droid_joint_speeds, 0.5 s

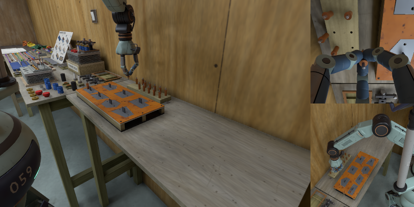R joints -66 49 77 -9 51 -118, 233 557 63, 0 1 -100, -99 -15 -1, 2, tips 0 -7 145, 8 4 145, -9 6 146. Torso joints 279. Base. Camera 343 -292 289, 2 91 -42, 100 -3 -2

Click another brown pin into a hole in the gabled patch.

[-0.29, -0.13, 0.38, -0.05, -0.21, 0.35, 0.75, 0.000, 0.000, 0.000, 0.000, 0.000, 0.000, 0.000, 0.000, 0.000, 0.000, 0.000, 0.000, 0.000]
